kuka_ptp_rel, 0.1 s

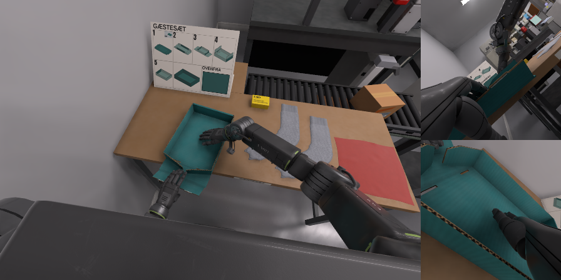R joints 41 13 -68 68 -123 49 154, 493 33 799, -2 -8 -100, 34 94 -8, 25, tips 46 87 62, 22 120 81, 4 129 86, -15 122 81, -33 101 75. L joints -43 13 -11 104 8 20 -5, 299 151 806, 66 -16 -73, -71 17 -68, 81, tips 13 10 103, 17 -89 104, 3 -90 105, -11 -90 103, -23 -87 86. Torso joints 819. Base. Head 8 59. Camera 117 10 1474, 51 7 -86, 14 -99 0

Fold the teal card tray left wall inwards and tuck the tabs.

R: GRIP(10.2)
R: SET_middle({middle_x 0.5, middle_y 0.3, middle_z -0.9})
L: PTP_REL {A1 0.87, A2 -0.14, A3 -0.08, A4 -0.25, A5 0.02, A6 -0.62, A7 0.04}
